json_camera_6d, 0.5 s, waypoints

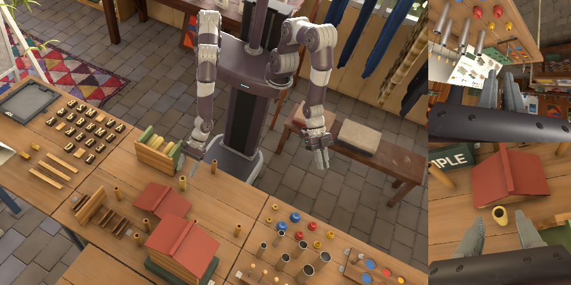R -123 123 1441, -36 90 26, -87 -42 25, 52. L 427 91 1309, 21 97 9, 95 -22 23, 14. Base. Camera 1352, 6 -60 -80
{"right": {"position": [-0.123, 0.123, 1.441], "rotation": [-0.332, 0.134, -0.934, -0.871, -0.424, 0.249], "gripper": 0.052}, "left": {"position": [0.427, 0.091, 1.309], "rotation": [-0.248, -0.037, 0.968, 0.947, -0.221, 0.234], "gripper": 0.014}, "base": [0.000, 0.000, 0.000]}

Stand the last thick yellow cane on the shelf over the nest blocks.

{"right": {"position": [-0.138, 0.156, 1.450], "rotation": [-0.332, 0.133, -0.934, -0.871, -0.423, 0.249], "gripper": 0.052}, "left": {"position": [0.427, 0.092, 1.309], "rotation": [-0.248, -0.037, 0.968, 0.947, -0.221, 0.234], "gripper": 0.014}, "base": [0.000, 0.000, 0.000]}
